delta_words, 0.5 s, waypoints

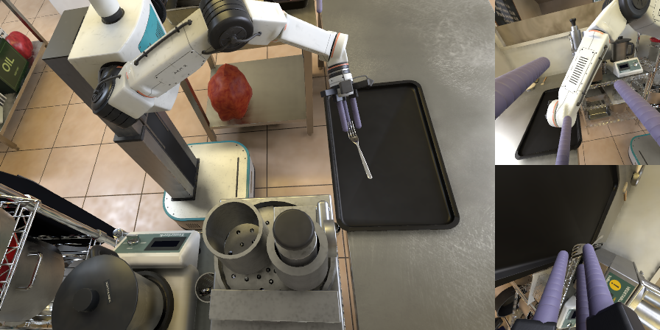R 160 850 572, 14 57 -81, 90 -41 -14, 29. L 62 581 857, -10 7 -99, -99 -3 10, 116. Camera 940, -17 86 48, 98 19 0

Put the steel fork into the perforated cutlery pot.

R left 106 up 68 near 57 cw 34 tipright 6 close 8 L right 0 tipaway 0
